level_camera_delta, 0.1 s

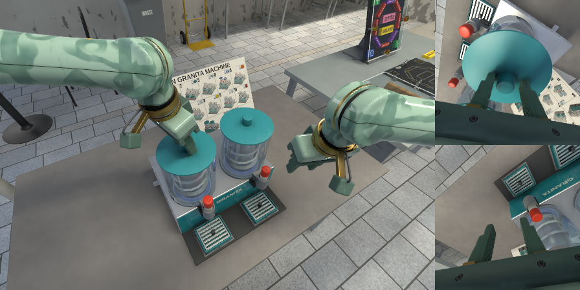R 195 389 276, -4 97 25, -99 -1 -16, 41. L -75 349 311, 17 97 16, -71 0 70, 41. Base. Head 0 49. Camera 655, 0 75 66, 100 0 0

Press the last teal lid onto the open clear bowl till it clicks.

R500500500 L497469495500499500500 B500500500 E500500
